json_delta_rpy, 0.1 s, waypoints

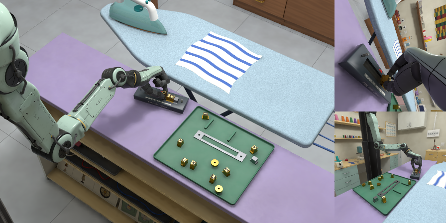R 632 220 58, 44 -36 -82, 81 56 19, 3, tips 20 40 148, 22 72 150, 8 54 76, -14 51 67. Camera 43 -875 1408, 31 57 -76, 87 -49 -1

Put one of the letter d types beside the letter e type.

{"arm": {"position": {"x": -0.5, "y": -0.4, "z": -4.2}, "rotation": {"roll": -0.1, "pitch": 0.3, "yaw": 0.3}, "grip": 0.00, "thumb": {"thumb_x": 2.5, "thumb_y": 17.1, "thumb_z": -5.9}, "index": {"index_x": 1.9, "index_y": -18.0, "index_z": -7.2}, "middle": {"middle_x": 0.0, "middle_y": 0.1, "middle_z": 0.0}, "ring": {"ring_x": 0.0, "ring_y": 0.0, "ring_z": -0.1}}}
